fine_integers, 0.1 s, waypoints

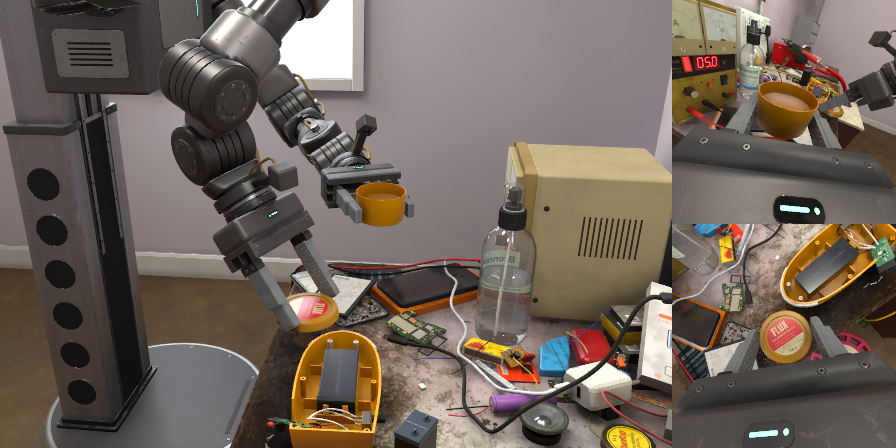R 430 -501 56, 55 -25 -80, -42 -91 0, 71. L 503 -316 102, 39 -92 -6, -92 -39 0, 64. Camera 538 -1134 412, -11 92 -38, 99 12 0
43010,-50089,5628,27914,-6212,9354,7068,50310,-31566,10182,15465,-10265,14630,6409

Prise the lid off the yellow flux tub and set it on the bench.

42709,-50756,2972,27999,-5991,9367,6070,50292,-31494,10279,15399,-10308,14657,5411
